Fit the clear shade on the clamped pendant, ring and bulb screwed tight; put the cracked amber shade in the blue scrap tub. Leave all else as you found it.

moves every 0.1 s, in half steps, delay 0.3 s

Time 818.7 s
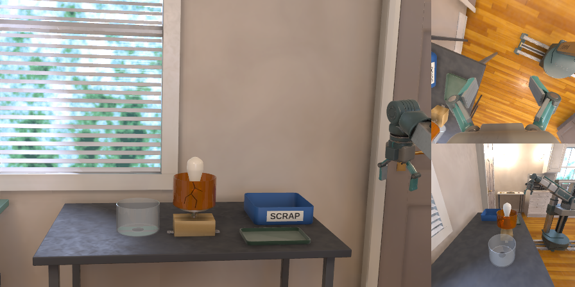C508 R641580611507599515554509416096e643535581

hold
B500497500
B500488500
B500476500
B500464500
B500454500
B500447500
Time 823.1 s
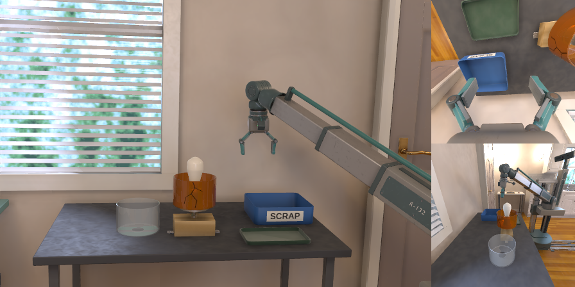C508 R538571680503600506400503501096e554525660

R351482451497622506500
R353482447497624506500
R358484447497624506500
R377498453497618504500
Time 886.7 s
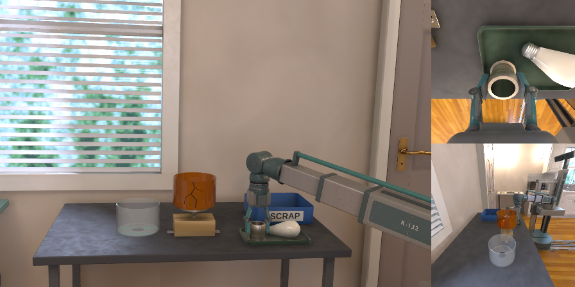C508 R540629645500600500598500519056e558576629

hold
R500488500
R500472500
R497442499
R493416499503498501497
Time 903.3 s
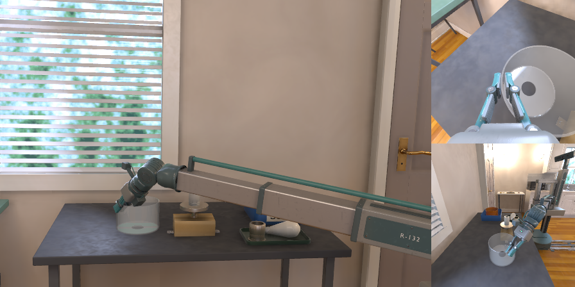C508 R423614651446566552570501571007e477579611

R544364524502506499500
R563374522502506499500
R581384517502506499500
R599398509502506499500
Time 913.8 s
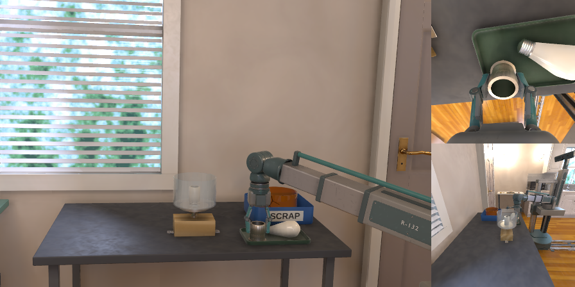C508 R540629645500600500600500506051e558576629

hold
R500488500
R500472500
R499444498
R497416499501500502500
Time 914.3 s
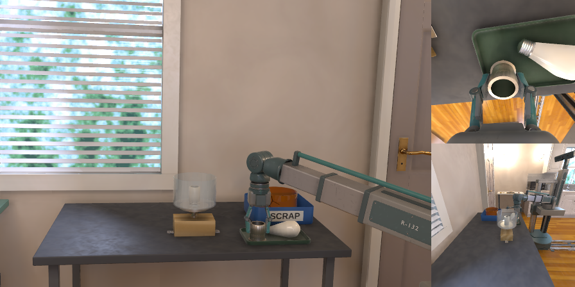C508 R540629645500600500600500506051e558576629

R490392503504496503500
R480378508506494508500
R463370512510488511500
R452364516515484515500
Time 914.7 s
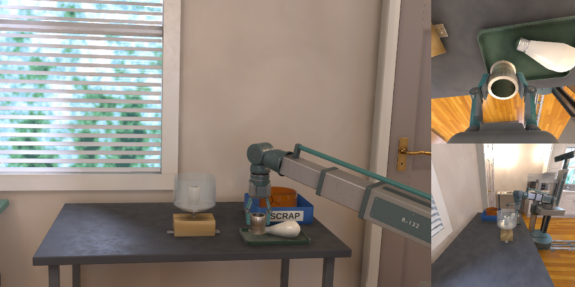C508 R540620645500600500600500506051e558570629

R442362519518480518500
R439362520519480519500
R429372523518476518500
R417386527519472515500
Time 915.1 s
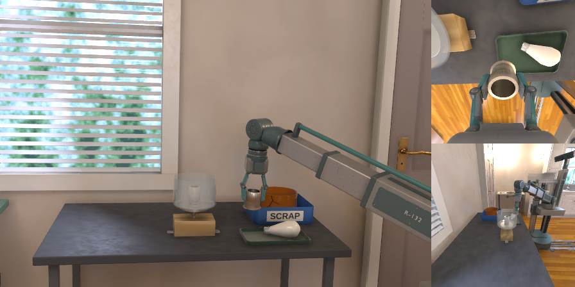C508 R534598647493600506599506513051e556552628

R398412534515466508500
R383438540513460503500
R369462543504456491500
R363478544497452481500
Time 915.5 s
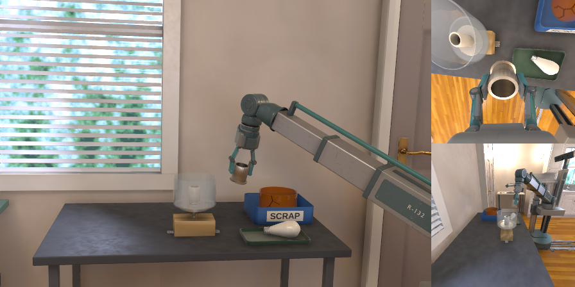C508 R522578651483597515595513527051e551535628

R366494542488454472500
R378510538481458467500
R406530528481468472500
R438548519485478479500
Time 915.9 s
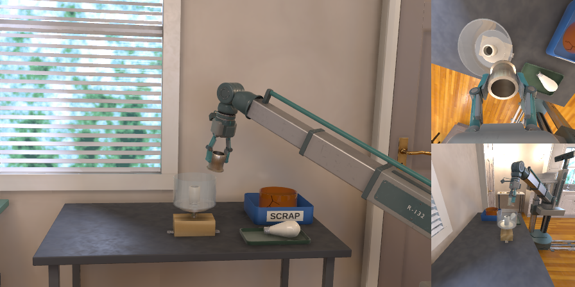C508 R502572658485598512586507550051e532526635

R467562510
R487566505495494496500
R496558500
R500544500
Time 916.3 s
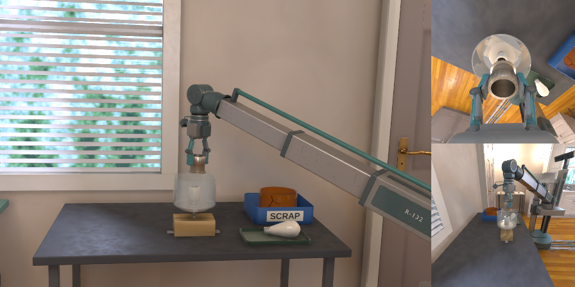C508 R487577662499600501577500564051e508527647

R500526500
hold
hold
hold
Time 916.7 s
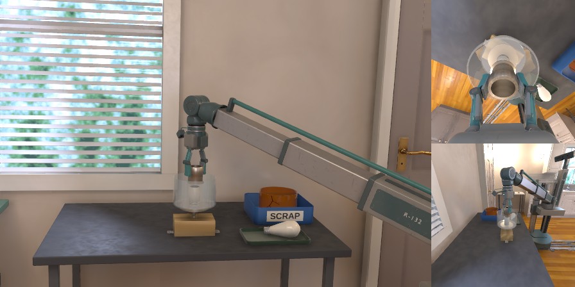C508 R486586663500600500576500565051e505536649

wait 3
R500502500
R499504503
R499510503
R499514503
R500516500
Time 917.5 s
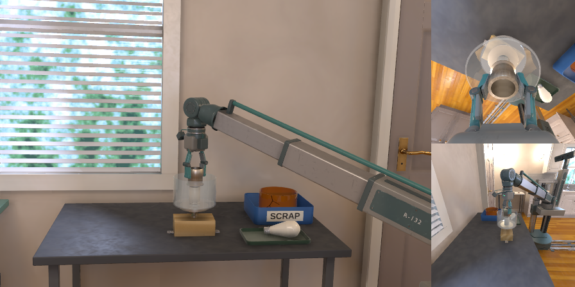C508 R486587663500600500576500565051e505537649

R500514500
hold
hold
R500508500
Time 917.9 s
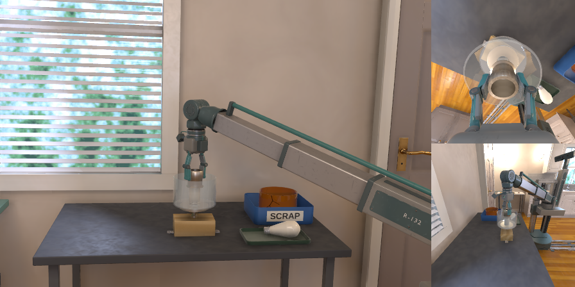C508 R486589663500600500576500565051e505539649

R500504500
R500500500
R499494498
R499492498
R500490500
R500492500
hold
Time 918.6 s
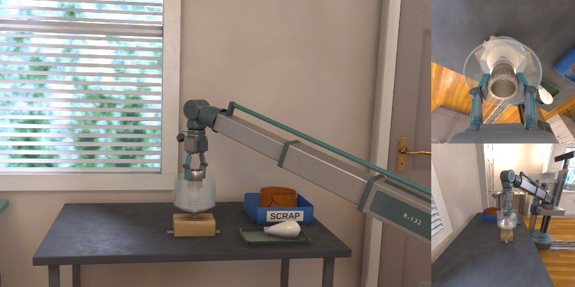C508 R486589663500600500576500565051e505539649

hold
hold
hold
hold
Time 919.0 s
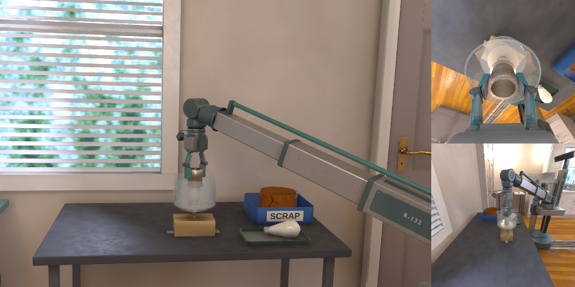C508 R486587663500600500576500565051e505538649

hold
R500502500
R500504500
R500510500502500499500
R500514500
R502514499
R500510500
hold
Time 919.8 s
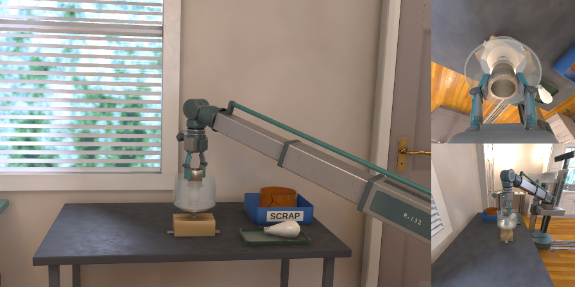C508 R486588663500600500576500565051e505538649

hold
R500512500
R500522500
R500540500
R498558501
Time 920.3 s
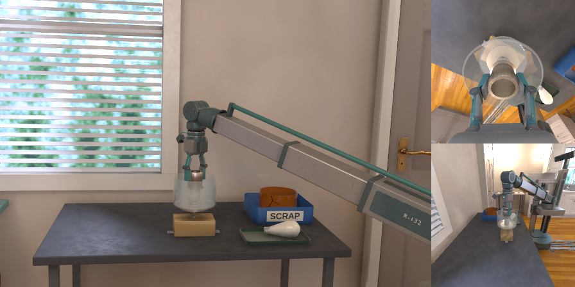C508 R486590663500600501576499565051e505540649

R500556500
R500546500
R500536500
R500524500
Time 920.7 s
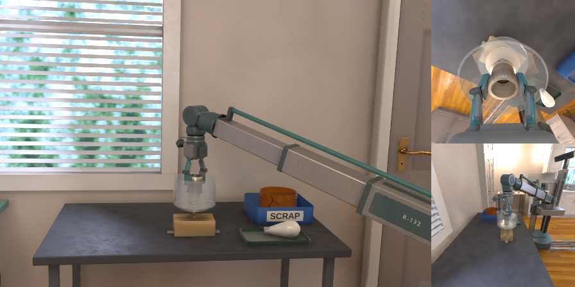C508 R485595663500600501576499565051e505545648

R500512500
hold
hold
R503504501500550500500
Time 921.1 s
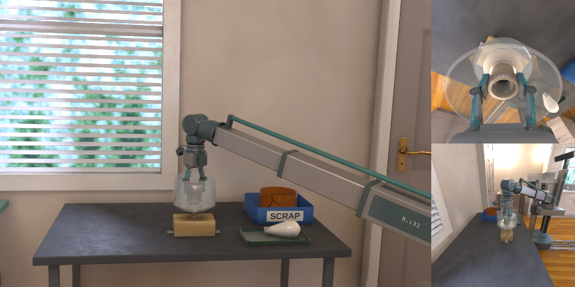C508 R485601663500600501576499565051e505551648

R503504501500598500500
R503504501500638500500
R503504501500654500500
R503504501500660500500
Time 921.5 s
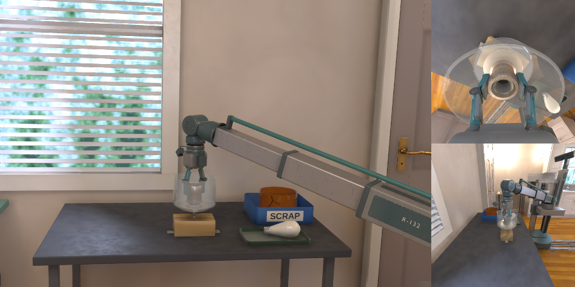C508 R485602663500600501579499561051e505551648

R503504501500662500500
R503504501500664500500
R503504501500664500500
R503504501500664500500
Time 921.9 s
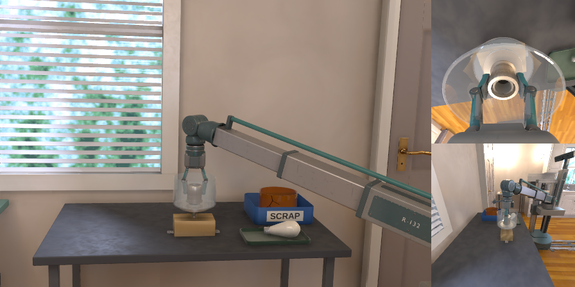C508 R486602663501600501599499487051e505551649

R503504501500664500500
R502502499500664500500
R502502499500662500500
R500502500500662500500
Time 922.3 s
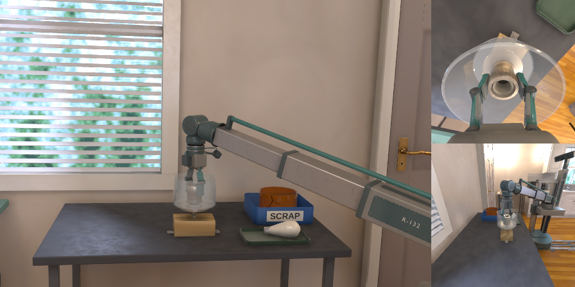C508 R486602663501600500552499415051e505551649

R501502502500664500500
R501500502500664500500
R501500502500662500500
R501500502500662500500
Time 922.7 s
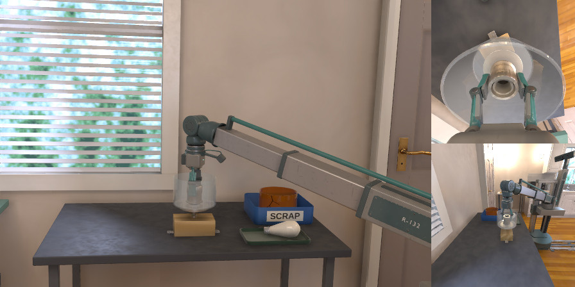C508 R486602663500600499466499406051e505551649

R501498502500662500500
R501498502500662500500
R501498502500662500500
R501496502500662500500
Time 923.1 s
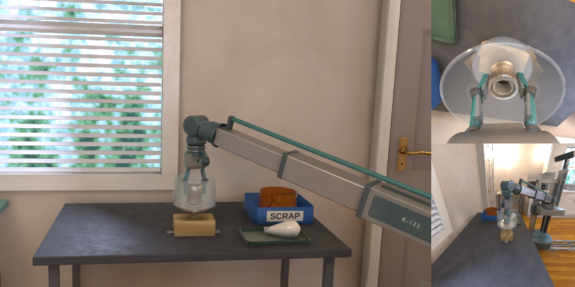C508 R486602662499600499405499468051e506551649

R502496504500662500500
R502494504500664500500
R502494504500664500500
R502494504500662500500
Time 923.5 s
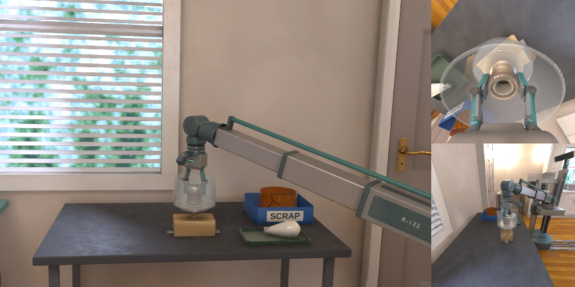C508 R485602662499600500416499554051e506551648

R504494503500654500500
R504494503500612500500
R504494503500564500500
R503494501500528500500
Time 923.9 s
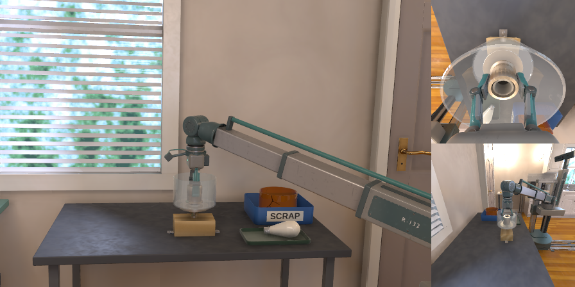C508 R485602663499600501490499600051e506551648

hold
hold
hold
hold
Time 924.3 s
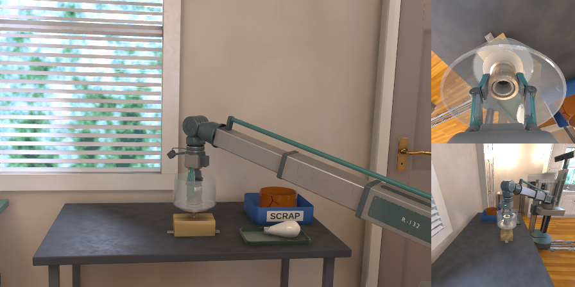C508 R485602663500600501538499593051e505551648

R503494501500500500512
hold
hold
hold
hold
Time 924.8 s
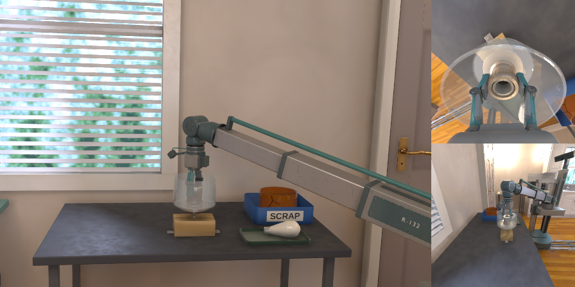C508 R485602663500600501540499592051e505551648

hold
R500500500500472500500
R500502500500424500500
R500502500500380500500
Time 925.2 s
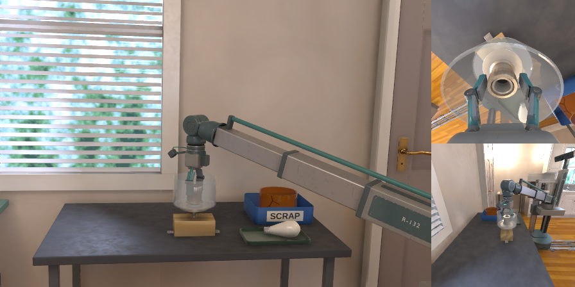C508 R486602663500600501540499592063e506551648

R500502500499354498500
R500502500499344498500
R500504500499340498500
R502504499500340500500
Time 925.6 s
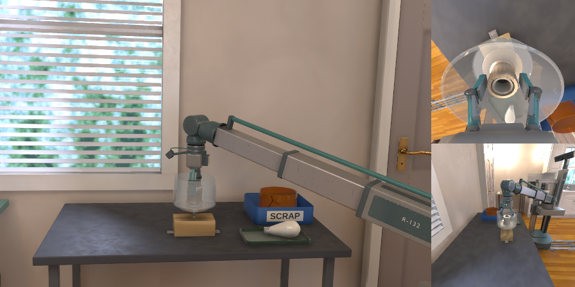C508 R486602663499600501509499600063e506551648

R502502499500340500500
R500500500500338500500
R500500500500338500500
R500500500500338500500
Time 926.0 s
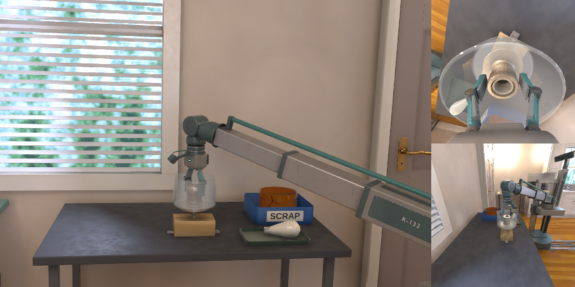C508 R486602663500600500429500571063e505551649

R500500500500338500500
R500500500500338500500
R500500500500338500500
R500500500500338500500
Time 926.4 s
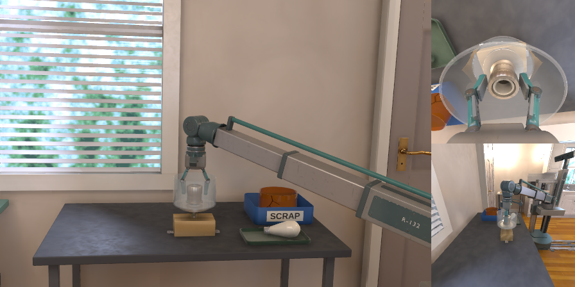C508 R486602663500600500401500489063e506552649

R500500500500338500500
R500500500500340500500
R500500500500340500500
R500500500500338500500
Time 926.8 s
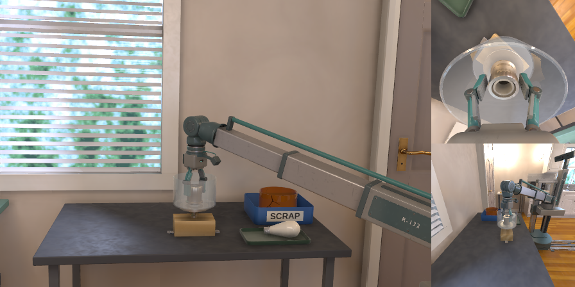C508 R486602663500600500447500415063e506552649

R500500500500338500500
R500500500500338500500
R500500500500338500500
R500500500500338500500
